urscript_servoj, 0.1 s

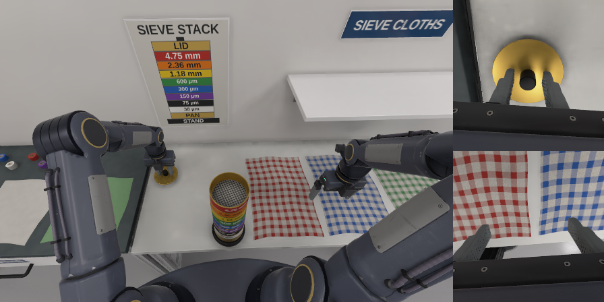R joints 21 13 -10 119 -23 41 -10, 329 -390 133, 0 0 -100, -8 -100 0, 110. L joints -2 58 -6 79 -22 46 10, 563 196 25, 0 0 -100, -8 -100 0, 39. Torso joints 541. Base. Head -6 50. Camera 50 -9 751, 64 -7 -77, -11 -99 0
servoj([0.3654, 0.2207, -0.1815, 2.0701, -0.4022, 0.7074, -0.1677]) # right
rq_move(0) # right
servoj([-0.0423, 1.0041, -0.1014, 1.3723, -0.3771, 0.7989, 0.1723]) # left
rq_move(164) # left
set_torso([0.541])
set_base([0.000, 0.000, 0.0000])
set_head([-0.1131, 0.8735])

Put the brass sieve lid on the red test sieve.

rq_move(199) # left
